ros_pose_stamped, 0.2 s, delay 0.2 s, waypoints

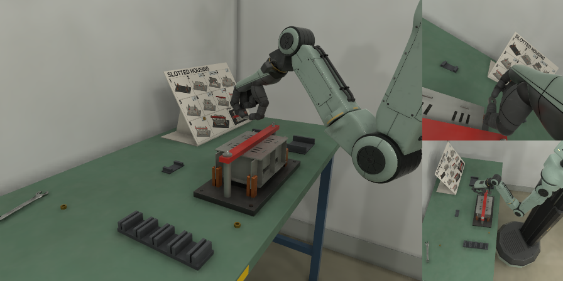R 404 -363 147, 5 -3 -100, 74 -67 6, 7, tips 22 37 128, 24 72 131, 8 54 78, -13 50 69. Base. Camera 427 523 390, 9 -94 -33, -100 -9 -2
pose: {position: {x: 0.4038, y: -0.3634, z: 0.1469}, orientation: {x: 0.915, y: 0.403, z: 0.017, w: 0.024}}
gripper: {position: 0.0069}
thumb: {thumb_x: 0.0224, thumb_y: 0.0369, thumb_z: 0.1282}
index: {index_x: 0.0243, index_y: 0.0724, index_z: 0.1309}
middle: {middle_x: 0.0081, middle_y: 0.0536, middle_z: 0.0778}
ring: {ring_x: -0.0134, ring_y: 0.0503, ring_z: 0.0691}
base: {forward: 0.0000, left: 0.0000, turn_left: 0.000}

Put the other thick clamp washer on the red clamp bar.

pose: {position: {x: 0.3320, y: -0.3729, z: 0.1466}, orientation: {x: 0.976, y: 0.217, z: 0.006, w: 0.026}}
gripper: {position: 0.0000}
thumb: {thumb_x: 0.0224, thumb_y: 0.0385, thumb_z: 0.1271}
index: {index_x: 0.0240, index_y: 0.0695, index_z: 0.1292}
middle: {middle_x: 0.0082, middle_y: 0.0531, middle_z: 0.0781}
ring: {ring_x: -0.0133, ring_y: 0.0499, ring_z: 0.0699}
